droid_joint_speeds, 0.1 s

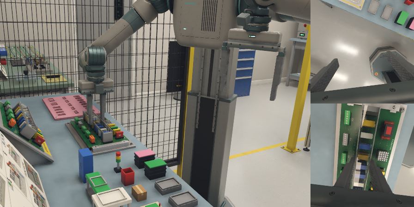R joints 33 38 -46 111 50 -104 170, 514 -247 68, 0 0 -100, -86 50 -1, 37. L joints 77 58 -71 114 -93 100 -125, 542 334 298, 0 0 -100, 0 -100 0, 128. Torso joints 884. Base. Camera 1381 531 514, -82 -48 -30, -52 86 4

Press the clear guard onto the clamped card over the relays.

[0.00, 0.00, 0.00, 0.01, 0.00, 0.00, 0.00, 0.79, 0.00, 0.00, 0.00, 0.01, 0.00, 0.00, 0.01, 0.00, 0.000, 0.000, 0.000, 0.00]
